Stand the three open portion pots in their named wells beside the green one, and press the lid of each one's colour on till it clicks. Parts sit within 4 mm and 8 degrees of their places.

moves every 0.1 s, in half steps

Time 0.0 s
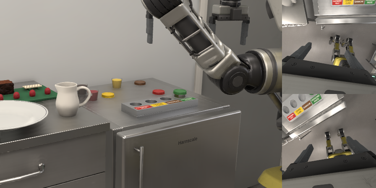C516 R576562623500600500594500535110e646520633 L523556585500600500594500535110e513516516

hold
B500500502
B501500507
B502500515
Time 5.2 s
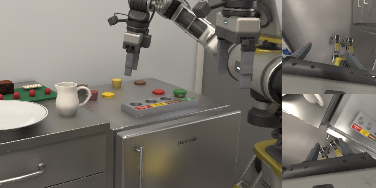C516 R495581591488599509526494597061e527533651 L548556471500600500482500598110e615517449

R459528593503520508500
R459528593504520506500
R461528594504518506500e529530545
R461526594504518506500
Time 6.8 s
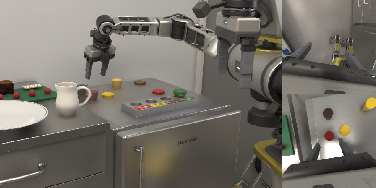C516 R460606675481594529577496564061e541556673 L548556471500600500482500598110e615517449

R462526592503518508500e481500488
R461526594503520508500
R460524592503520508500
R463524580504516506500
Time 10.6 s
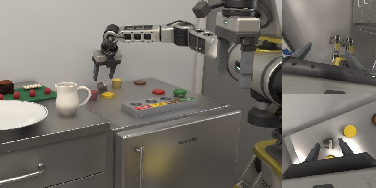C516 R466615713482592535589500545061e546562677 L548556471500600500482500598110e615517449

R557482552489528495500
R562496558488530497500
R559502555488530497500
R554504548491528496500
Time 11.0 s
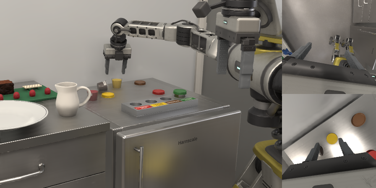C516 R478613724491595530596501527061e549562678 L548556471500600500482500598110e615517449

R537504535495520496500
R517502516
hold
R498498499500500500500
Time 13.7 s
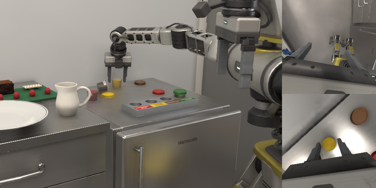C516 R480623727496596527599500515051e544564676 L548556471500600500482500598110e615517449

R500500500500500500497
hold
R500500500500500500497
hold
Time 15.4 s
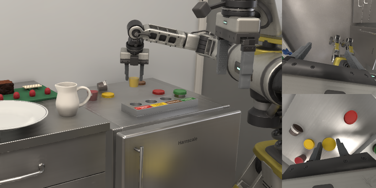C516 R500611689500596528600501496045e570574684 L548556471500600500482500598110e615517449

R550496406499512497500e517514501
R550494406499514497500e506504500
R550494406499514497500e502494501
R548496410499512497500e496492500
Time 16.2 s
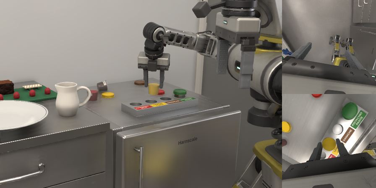C516 R518609656505596527598501481045e571573684 L548556471500600500482500598110e615516449

R500502500
hold
hold
R490518492
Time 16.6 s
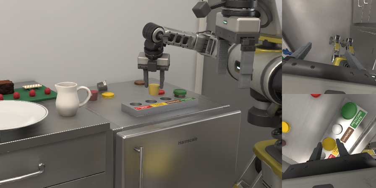C516 R518609656506596527598500480045e570573684 L548556471500600500482500598110e615516449

R485536485
R488544488
R495544496
R500534500
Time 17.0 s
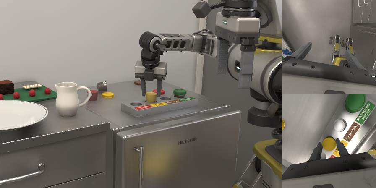C516 R515618654506596527598499480045e568571684 L548556471500600500482500598110e615516449

R500522500499500502500
R501510498
hold
hold
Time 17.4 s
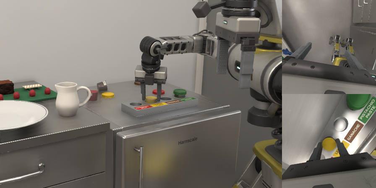C516 R515621654505596527598500480045e569572684 L548556471500600500482500598110e615516449

hold
R499500502500500500523
hold
hold
hold
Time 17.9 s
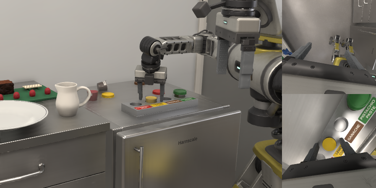C516 R515621654505596527598500480068e569572684 L548556471500600500482500598110e615516449

R500486500
R497458501497502501500
R488450512492508508500
R477464529486514514500
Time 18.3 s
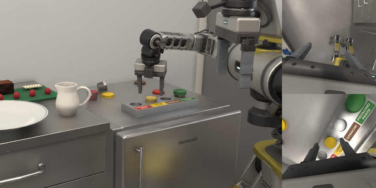C516 R514614655503597524597502477068e570572684 L548556471500600500482500598110e615516449

R468484541480518518500
R463496543477520519500
R462502545477522519500e524522499
R459504546479522519500e518520499
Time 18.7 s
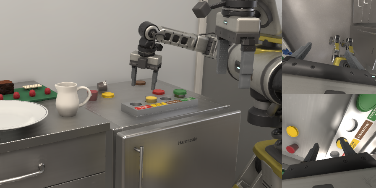C516 R506612664493599508592510462068e576576684 L548556471500600500482500598110e615517449

R459504546479520519500e518516499
R462504545479520519500e516516498
R462504545479520519500
R461504547479522519500
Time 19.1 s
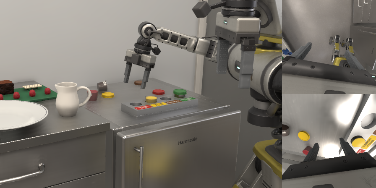C516 R498613675478597493583515446068e579579684 L548556471500600500482500598110e615516449

R461504547479522519500
R461504547479520519500
R461504547479520519500
R459502548479520519500
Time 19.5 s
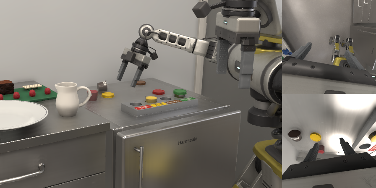C516 R489614685462591482570516431068e579580683 L548556471500600500482500598110e615517449

R459502548479520519500e487506499
R460502549479522519500
R460502549479522519500
R461500547477520519500
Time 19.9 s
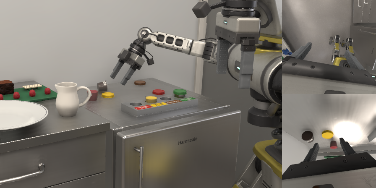C516 R480614696446581475556512418068e576580683 L548556471500600500482500598110e615517449

R461500547477520519500
R460502549479520519500
R460502549479520519500
R463502547480520518500
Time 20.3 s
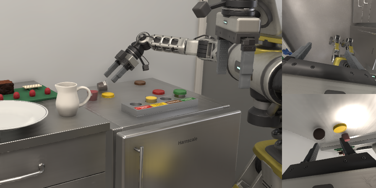C516 R471615707432567471542504409068e569576683 L548556471500600500482500598110e615517449

R473498539486516514500e470470499
R487496521
R497500503499502502500
hold
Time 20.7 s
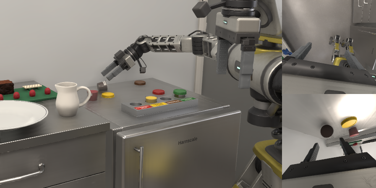C516 R468614712426561472535500406068e565572683 L548556471500600500482500598110e615517449

hold
R500530500498502499488
R500558500
R501556503500502500500
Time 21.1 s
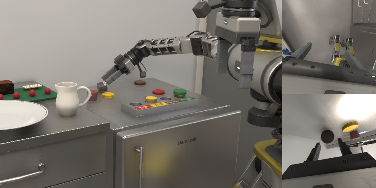C516 R468619712426561473534499406056e563572683 L548556471500600500482500598110e615517449

R499536502
R500518500
hold
hold
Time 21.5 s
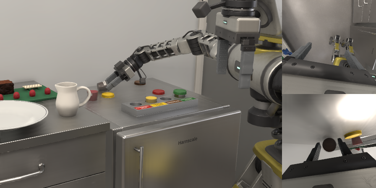C516 R468626712425561473534500406056e561570682 L548556471500600500482500598110e615517449

R500500500
hold
hold
R500500500500500500497
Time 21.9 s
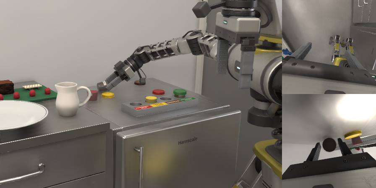C516 R468626712425561473533500406056e561570682 L548556471500600500482500598110e615517449

hold
R500500500500500500497
hold
R500500500500500500497
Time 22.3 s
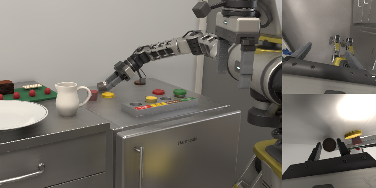C516 R468626712425561473533500406047e561570682 L548556471500600500482500598110e615517449

hold
R500500500500500500497
hold
R500500500500500500497
hold
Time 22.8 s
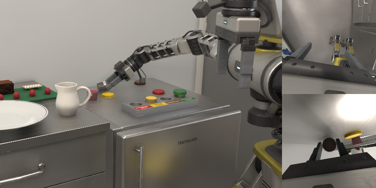C516 R468626712425561473533500406045e561570682 L548556471500600500482500598110e615517449

R501496498
R501476498504496495500
R503454497510492491500
R514450488516488487500
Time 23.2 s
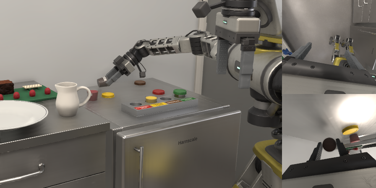C516 R468621711428564473537502407045e563571683 L548556471500600500482500598110e615516449

R525458482520484482500e527506507
R537472474524482479500e533506505
R544486466526482480500
R548492463526482480500
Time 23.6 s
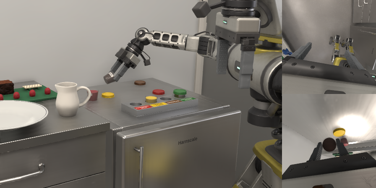C516 R475614706442578477549511413045e571574684 L548556471500600500482500598110e615516449

R550496462524482479500
R550498462524482479500
R548498463524482479500
R548498463524482479500
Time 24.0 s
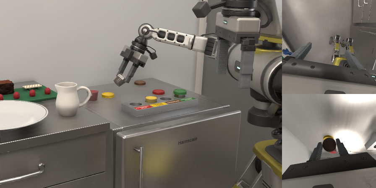C516 R488613696459590488564519425045e578575684 L548556471500600500482500598110e615516449

R548498462524480479500
R548496462524480479500
R549496464524482479500
R548496463522482479500e513504499
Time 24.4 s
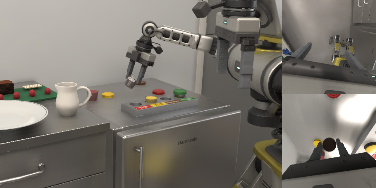C516 R497613689473596499575521437045e583575684 L548556471500600500482500598110e615516449

R548496463522482479500e509504499
R548496463524482479500e504498500
R549496464524482479500e504496500
R548494463524482479500
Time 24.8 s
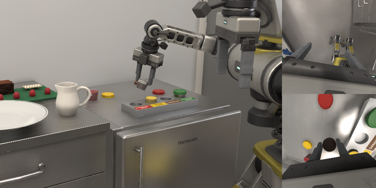C516 R508612681487598514586518452045e584575684 L548556471500600500482500598110e615517449

R548494463522482479500
R548494463522482479500
R547494465524482479500e495474502
R547494465524484479500e492464503
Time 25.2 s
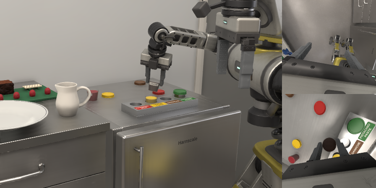C516 R520610672500594533595510469045e584572684 L548556471500600500482500598110e615516449

R545494465522484479500e486470503
R539494469520484482500e484476502 Le501500498
R535494473518486484500e485474500
R529496477512490486500e485474500
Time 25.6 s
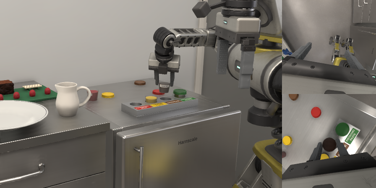C516 R529609665508588548598501481045e581566684 L548556471500600500482500598110e615516449

R514498488e492482499
hold
R500500500500500500500
R500500500
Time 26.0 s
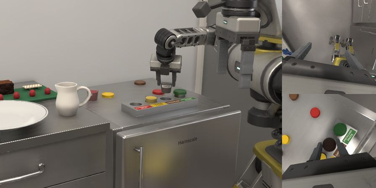C516 R530609665509587549598500483045e580563684 L548556471500600500482500598110e615517449

hold
R500508500
R500526500
R500540500502500501500e498486499
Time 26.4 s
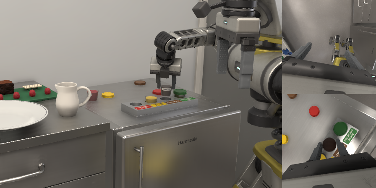C516 R530611665509587549598500483045e580563684 L548556471500600500482500598110e615517449

R500544500
R500538500
R500528500
R500518500
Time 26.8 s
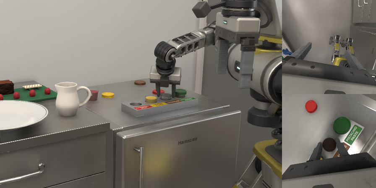C516 R530620665508586550598500483045e579561684 L548556471500600500482500598110e615517449

hold
hold
hold
R500502500500500500516
hold
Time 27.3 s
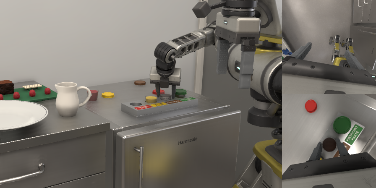C516 R530620665508586550598501483046e579561684 L548556471500600500482500598110e615517449

hold
hold
R500488500
R496464500
